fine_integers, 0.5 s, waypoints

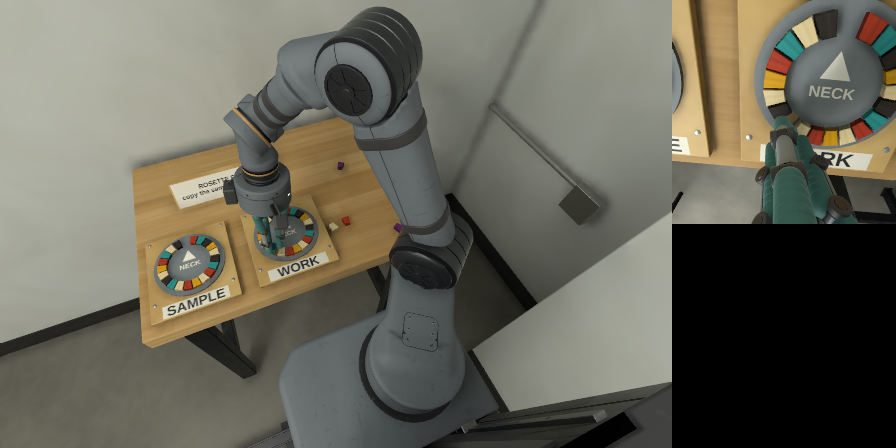R 404 139 56, -11 10 -99, 73 -67 -15, 17. Base. Head -22 56. Camera 7 143 682, 52 -21 -83, -37 -93 0
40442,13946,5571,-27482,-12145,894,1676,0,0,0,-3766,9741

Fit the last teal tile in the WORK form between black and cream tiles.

40430,13976,4804,-27419,-12200,799,1100,-1,3,4,-3750,9714
